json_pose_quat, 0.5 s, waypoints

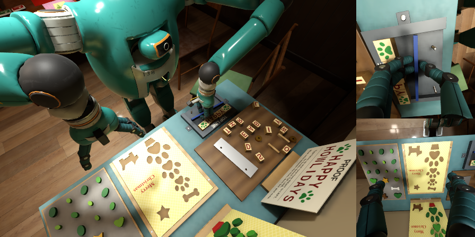R 371 -289 265, 0 0 -100, 0 100 0, 126, tips 0 -75 146, 12 74 147, -12 74 147. L 339 79 32, 0 0 -100, -98 21 0, 11, tips 0 16 145, 12 -14 147, -12 -10 145. Base. Camera 610 -260 664, -43 32 -85, 63 78 -3
{"right": {"position": [0.371, -0.289, 0.265], "rotation": [0.000, 0.001, 1.000, 0.001], "gripper": 0.126, "thumb": [0.000, -0.075, 0.146], "index": [0.012, 0.074, 0.147], "middle": [-0.012, 0.074, 0.147]}, "left": {"position": [0.339, 0.079, 0.032], "rotation": [0.002, 0.630, -0.777, 0.000], "gripper": 0.011, "thumb": [0.000, 0.016, 0.145], "index": [0.012, -0.014, 0.147], "middle": [-0.012, -0.010, 0.145]}, "base": [0.000, 0.000, 0.000]}

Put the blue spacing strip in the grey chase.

{"right": {"position": [0.372, -0.289, 0.265]}, "left": {"position": [0.339, 0.072, 0.036], "rotation": [-0.091, 0.657, -0.741, 0.105], "gripper": 0.030, "thumb": [0.000, 0.022, 0.146], "index": [0.012, -0.021, 0.146], "middle": [-0.012, -0.029, 0.147]}}
